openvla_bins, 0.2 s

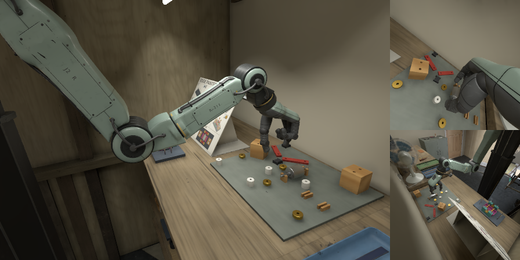R 267 48 728, 7 93 35, 92 -20 33, 38, tips 19 17 148, 20 95 150, 8 52 90, -13 48 80. Base. Camera 1277, -7 -93 -37

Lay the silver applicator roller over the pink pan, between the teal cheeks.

156 141 117 129 127 130 84 128 128 128 128 128 128 128 128 128 128 128 128 128 128 128
